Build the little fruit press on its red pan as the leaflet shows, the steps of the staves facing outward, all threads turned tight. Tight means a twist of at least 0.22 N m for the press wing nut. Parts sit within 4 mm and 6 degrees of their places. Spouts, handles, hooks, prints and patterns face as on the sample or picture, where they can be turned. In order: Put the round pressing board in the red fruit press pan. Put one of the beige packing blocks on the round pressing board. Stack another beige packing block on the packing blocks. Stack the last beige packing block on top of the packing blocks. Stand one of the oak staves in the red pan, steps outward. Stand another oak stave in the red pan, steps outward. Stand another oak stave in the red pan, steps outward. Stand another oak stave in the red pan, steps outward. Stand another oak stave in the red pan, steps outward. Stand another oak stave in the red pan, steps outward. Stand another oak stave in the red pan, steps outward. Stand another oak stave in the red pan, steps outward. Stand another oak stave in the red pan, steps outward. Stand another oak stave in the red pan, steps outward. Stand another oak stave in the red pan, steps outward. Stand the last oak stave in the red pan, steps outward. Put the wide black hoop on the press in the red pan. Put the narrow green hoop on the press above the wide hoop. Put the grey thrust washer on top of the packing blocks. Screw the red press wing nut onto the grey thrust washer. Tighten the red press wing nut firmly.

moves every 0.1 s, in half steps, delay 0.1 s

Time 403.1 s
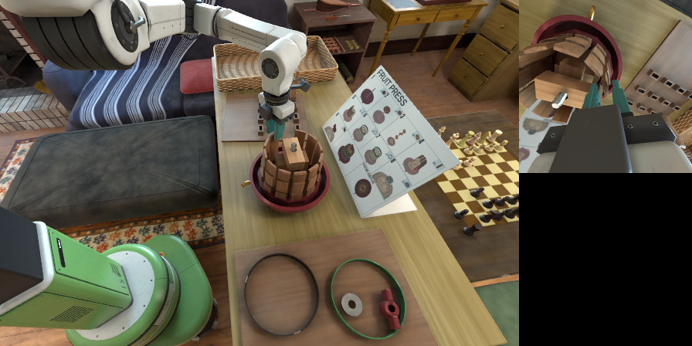C555 R512629375500600500437500578026e448566428

R511466541500452500500
R516492559500430500500
R515502565500422500500e474510498
R517504564500422500500e479510497
R518506565500422500500e483512497
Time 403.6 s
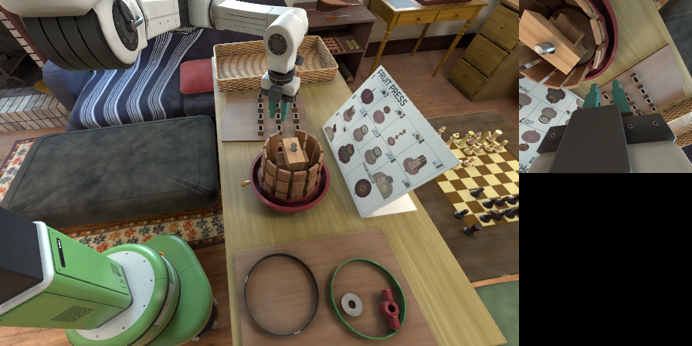C555 R515623387500600500407500536026e444564429

R518506565500422500500
R518504565500420500500
R516506566500420500500
R518506565502422499500
R517504564503422501500
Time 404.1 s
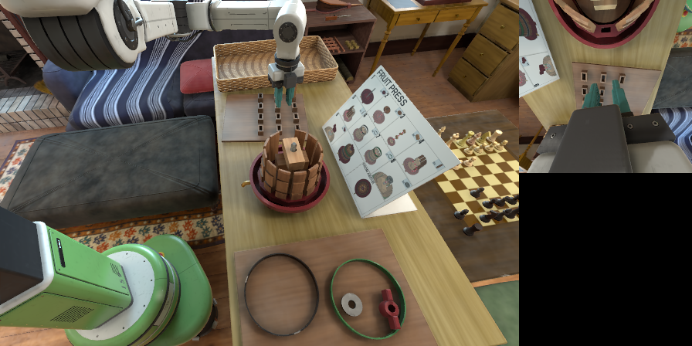C555 R520625405500600499406500465026e440569427

R517504564500422500500e505506497
R518506565502422499500
R518504565502422499500
R517504564500422500500
R518504565500422500500
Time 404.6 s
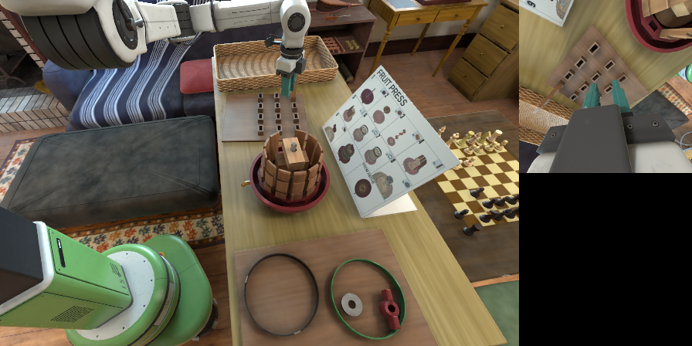C555 R525626422500600499453500412026e442572426

R518506565502422499500e519502499
R517506564502422499500e522498500
R516504566502422499500e523498499
R518504565500422500500
R517504564500422500500
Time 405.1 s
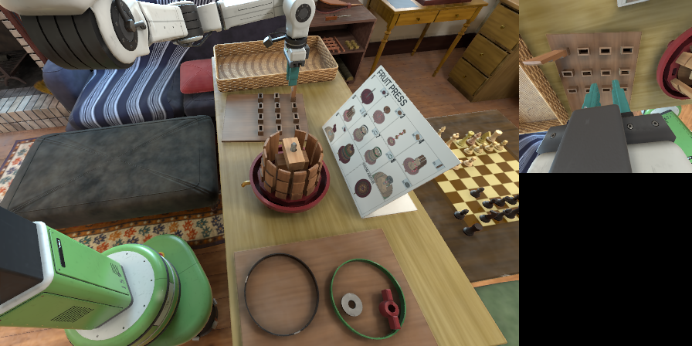C555 R529628439500600500523500403026e447572426

R517504564503422501500
R517504564503422501500
R518504565502422499500e540486499
R518504565502422499500e543480500
R518504565502422499500e548478496
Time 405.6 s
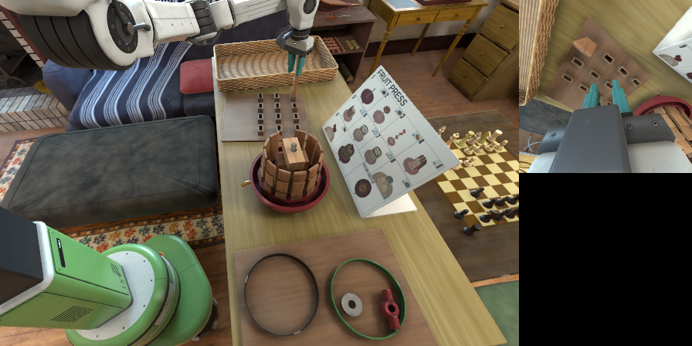C555 R534629457500600500582500442026e457571424

R517504561502426499500
R516504555502434499500
R512502543500448500500
R508500529502464499500
R506500515502480499500
